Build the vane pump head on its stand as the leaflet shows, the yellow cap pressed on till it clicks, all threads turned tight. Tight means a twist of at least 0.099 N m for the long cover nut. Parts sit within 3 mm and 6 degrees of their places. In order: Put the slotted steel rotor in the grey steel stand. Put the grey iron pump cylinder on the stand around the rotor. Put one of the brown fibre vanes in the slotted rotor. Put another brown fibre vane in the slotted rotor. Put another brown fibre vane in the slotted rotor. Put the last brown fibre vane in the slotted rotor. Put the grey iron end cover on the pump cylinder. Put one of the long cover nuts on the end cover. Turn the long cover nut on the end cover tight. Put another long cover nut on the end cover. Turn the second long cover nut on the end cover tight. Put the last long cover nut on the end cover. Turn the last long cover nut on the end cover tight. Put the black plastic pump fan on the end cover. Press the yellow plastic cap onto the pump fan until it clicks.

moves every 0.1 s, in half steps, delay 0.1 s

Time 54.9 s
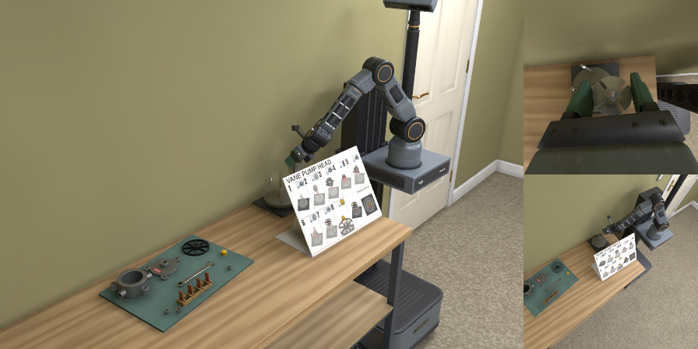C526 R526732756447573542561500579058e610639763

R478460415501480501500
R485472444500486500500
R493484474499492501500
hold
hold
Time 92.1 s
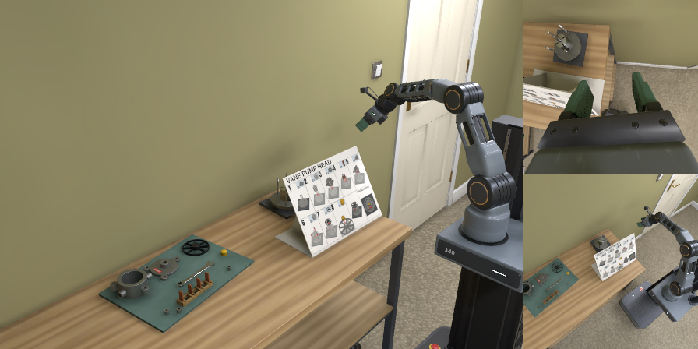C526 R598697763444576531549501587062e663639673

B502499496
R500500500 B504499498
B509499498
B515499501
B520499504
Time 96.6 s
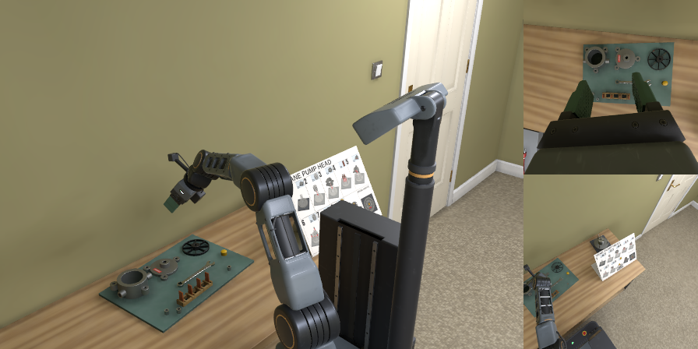C526 R431697603442577528544500590062e501639517

hold
hold
R500486500 B500500500
R494476499499500498500
R485486497499500496500
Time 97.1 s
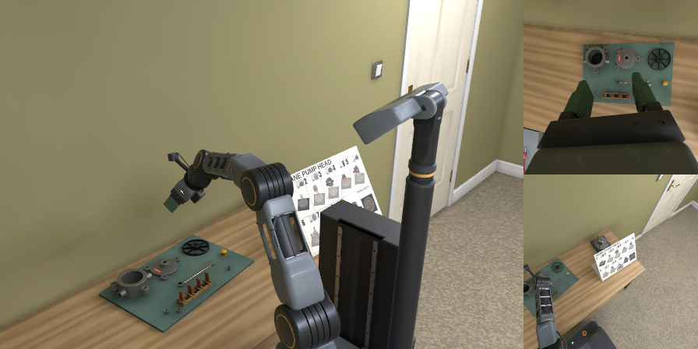C526 R431696603442577528544501590062e501639517

R472512494496502493460
R455550493494502489500
R443580490493502488500
R436598491493502485500
R433602490492502484500
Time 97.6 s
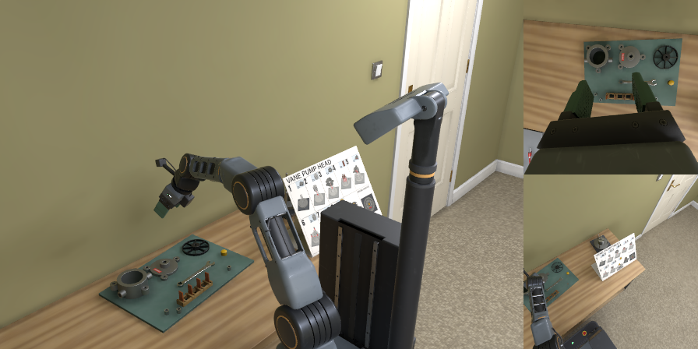C526 R420706601450583525546501589059e491646522

R431604489492504484500
R430604487492504484500
R432602486492502484500
R433602488492502484500
R440598493493502485500
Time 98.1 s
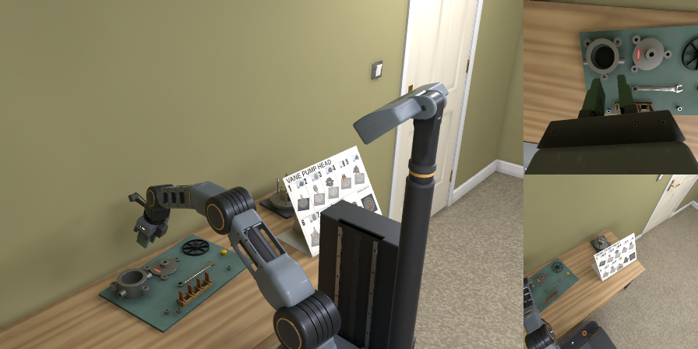C526 R402734598465592519548500588022e474668530

R446592497494502489500
R464570504498502494500
R481546505
R494520505
R498506501
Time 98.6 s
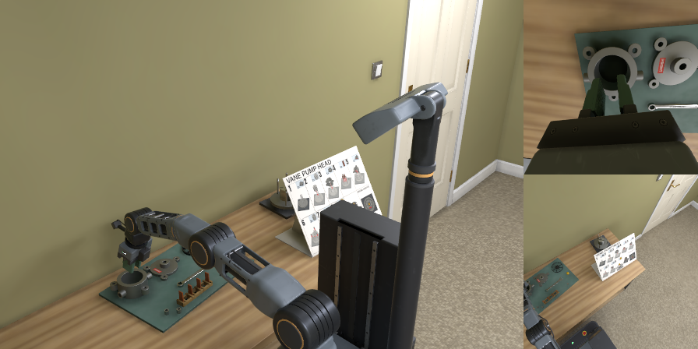C526 R392752598472595516549500587022e466689533

hold
hold
hold
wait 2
R497514503
R494530505
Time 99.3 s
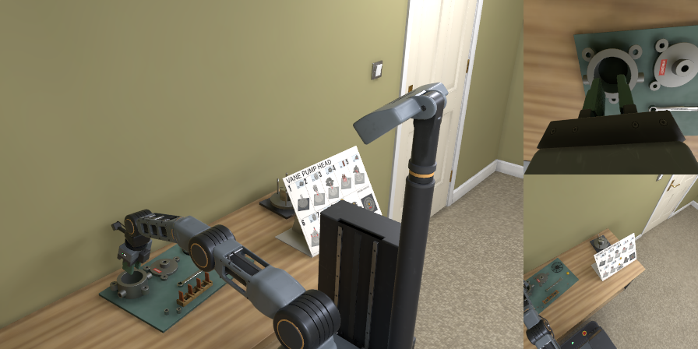C526 R391753599472595516549500587022e466690533

R492542506
R494542505500500503500
R497538503
R498528501500500500538
R500518500
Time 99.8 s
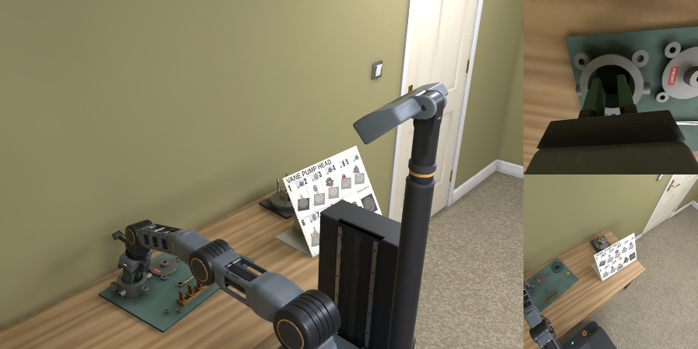C526 R390763600471594516549500587022e465701534

R500510500
hold
hold
hold
hold
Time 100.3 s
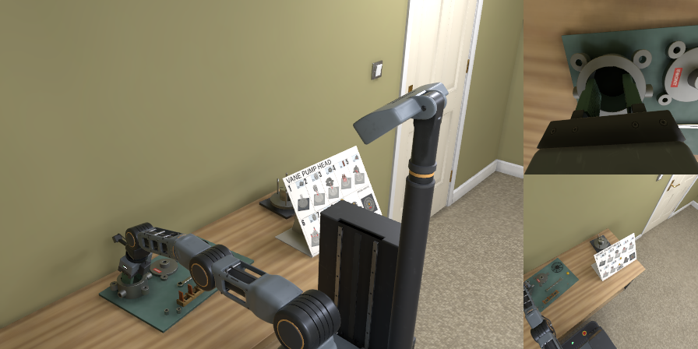C526 R390765600471594516549500587037e465705534

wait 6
R502482499
R506466498
R511448494501500502500
R515442493
R511460494
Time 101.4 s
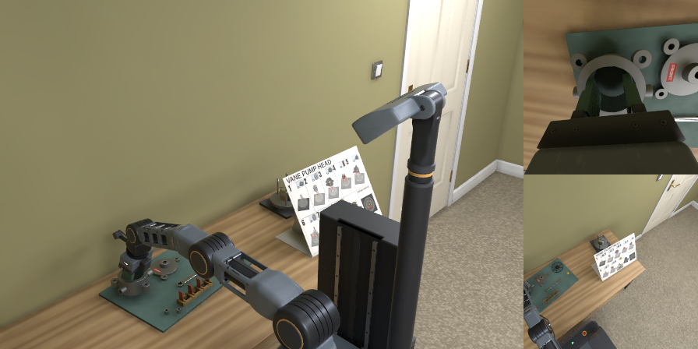C526 R392760599471594516549500587037e465696534

hold
R502490499
R502488499
hold
hold
